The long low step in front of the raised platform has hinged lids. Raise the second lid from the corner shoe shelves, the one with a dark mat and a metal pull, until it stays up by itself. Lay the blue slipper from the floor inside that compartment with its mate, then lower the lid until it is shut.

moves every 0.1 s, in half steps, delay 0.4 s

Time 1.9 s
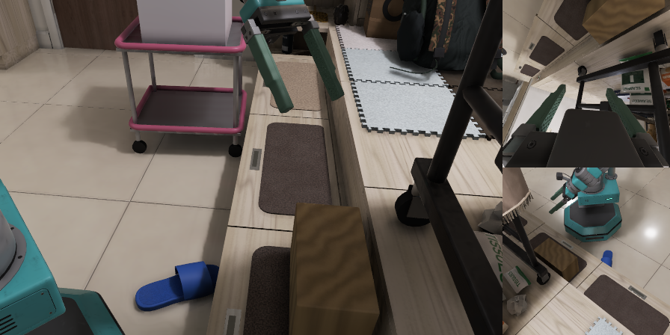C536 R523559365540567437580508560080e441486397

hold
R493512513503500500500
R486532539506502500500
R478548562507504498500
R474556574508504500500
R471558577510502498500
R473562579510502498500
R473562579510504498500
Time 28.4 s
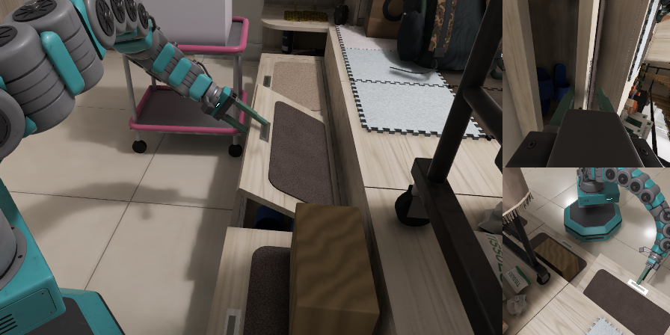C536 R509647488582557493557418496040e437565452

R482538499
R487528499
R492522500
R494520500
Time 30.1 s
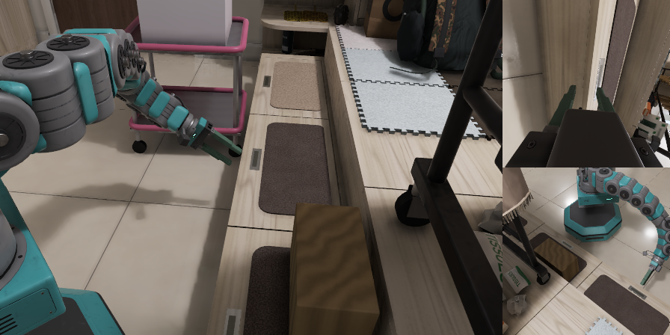C536 R491664490582557493557418495045e427578453

R480468501
R493490499
hold
hold
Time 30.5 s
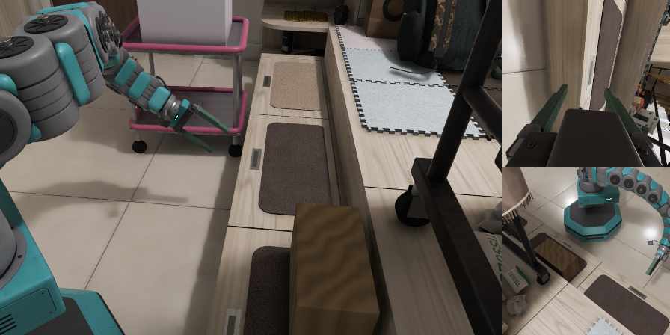C536 R482652491582557493557418495076e420569452

hold
hold
hold
hold
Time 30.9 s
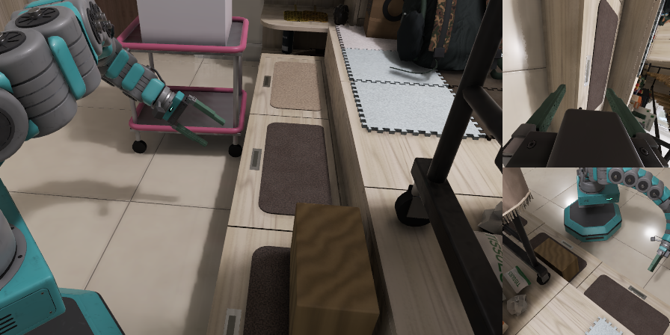C536 R480648491582557493557418495080e418566452

hold
hold
hold
hold
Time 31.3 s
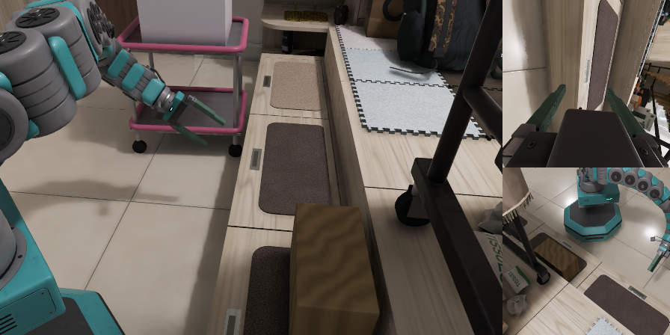C536 R480648491582557493557418495080e418566452

hold
hold
hold
hold
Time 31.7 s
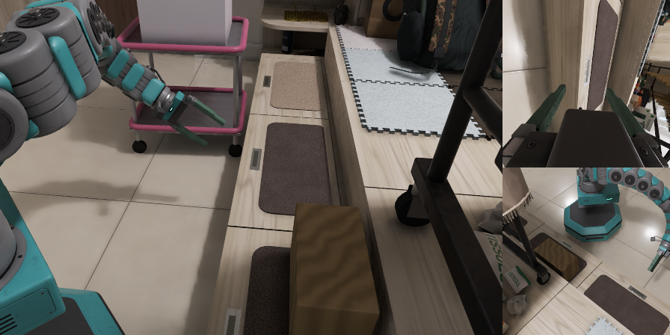C536 R480648491582557493557418495080e418566452

done
